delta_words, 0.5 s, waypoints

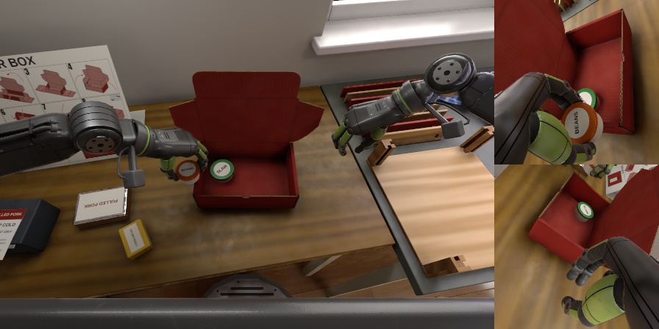R 250 464 343, 0 100 -1, -100 0 3, 21, tips 15 28 124, 24 64 125, 7 65 125, -10 40 66, -21 39 60. L -137 479 291, 0 100 0, -86 0 -51, 43, tips 15 -15 124, 24 -74 125, 6 -72 125, -10 -43 56, -22 -42 51. Base. Head 0 57. Camera 1408, 0 84 54, 100 0 0

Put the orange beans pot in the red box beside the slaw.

R right 1 close 1t500500500i500499500m500500501r500500500l500500500 L right 100 down 28 away 3 ccw 5 close 15t501491499i499505499m500505499r500500500l500500500 B500500500
